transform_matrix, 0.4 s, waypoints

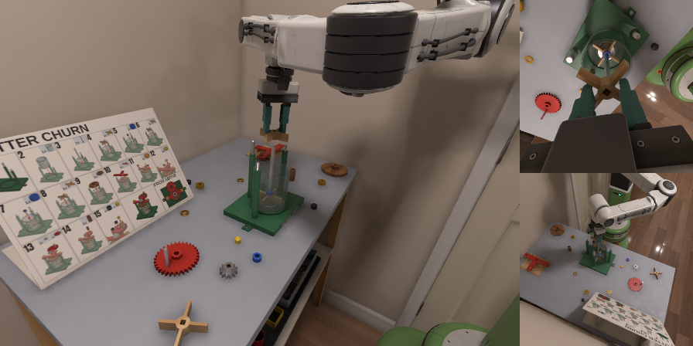R 677 124 257, 0 0 -100, -70 -72 0, 35. Base. Camera 359 724 472, 45 -76 -46, -84 -53 6
matrix: 0.718 -0.696 0.001 0.677 -0.696 -0.718 0.002 0.124 -0.001 -0.002 -1.000 0.257; gripper: 0.035
base: 0.000 0.000 0.000

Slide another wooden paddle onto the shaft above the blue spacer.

matrix: 0.718 -0.696 0.001 0.674 -0.696 -0.718 0.002 0.127 -0.001 -0.002 -1.000 0.249; gripper: 0.025
base: 0.000 -0.001 0.000
